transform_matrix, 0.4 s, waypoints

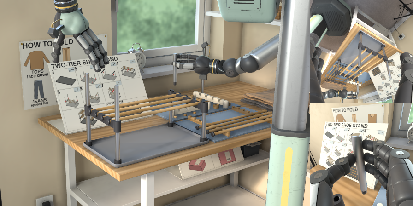R 360 -345 263, 99 -11 -1, -11 -99 0, 9, tips 0 -17 144, 23 9 147, 0 10 146, -23 11 146. L 460 362 404, -4 -26 -96, 99 -14 0, 126, tips 0 76 145, 23 -74 147, 0 -74 147, -23 -74 147. Base. Camera -114 1518 666, 28 -92 -29, -96 -29 1
right matrix: 0.006 -0.109 0.994 0.360 0.001 -0.994 -0.109 -0.345 1.000 0.002 -0.006 0.263; gripper: 0.009; thumb: 0.000 -0.017 0.144; index: 0.023 0.009 0.147; middle: 0.000 0.010 0.146; ring: -0.023 0.011 0.146
left matrix: 0.139 0.989 -0.041 0.460 0.955 -0.145 -0.260 0.362 -0.263 -0.003 -0.965 0.404; gripper: 0.126; thumb: 0.000 0.076 0.145; index: 0.023 -0.074 0.147; middle: 0.000 -0.074 0.147; ring: -0.023 -0.074 0.147
base: 0.000 0.000 0.000

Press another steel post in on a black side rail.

right matrix: 0.002 0.031 1.000 0.359 0.001 -1.000 0.031 -0.285 1.000 0.001 -0.002 0.271; gripper: 0.000; thumb: 0.000 0.011 0.129; index: 0.023 -0.008 0.139; middle: 0.000 -0.007 0.138; ring: -0.023 -0.006 0.139
left matrix: 0.139 0.990 -0.040 0.460 0.955 -0.144 -0.259 0.362 -0.262 -0.003 -0.965 0.404
